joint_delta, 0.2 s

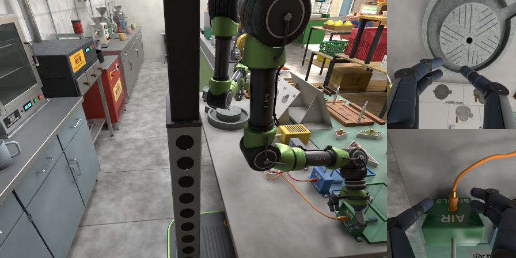R joints -2 -2 86 -40 -85 -88, 446 -280 52, -1 0 -100, -7 100 0, 61, tips 0 -39 138, 12 38 139, -12 39 139. L joints 54 -10 117 -23 -75 -145, 263 545 192, 0 0 -100, 0 100 0, 29, tips 0 24 145, 12 -22 147, -12 -22 147. Torso joints 741. Base. Camera -148 -756 764, 8 85 -52, 99 -10 -1

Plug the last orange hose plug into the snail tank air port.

R503436655502432438499t500500500i500500500m500499500 L501500501501500499501t500500500i500500500m500500500 B500500500
